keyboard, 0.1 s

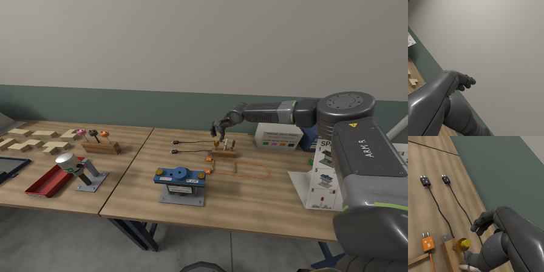R 76 473 575, 0 100 0, -56 0 83, 38, tips 15 20 124, 23 73 125, 6 73 125, -10 41 66, -21 39 59. L -264 -19 187, 50 8 86, 84 19 -50, 96, tips 15 12 123, 21 -106 124, 4 -106 125, -13 -107 122, -28 -104 102. Base. Head -15 38. Camera 1429, 0 63 78, 100 -1 0

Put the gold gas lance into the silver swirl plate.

R> a1 f7 s1
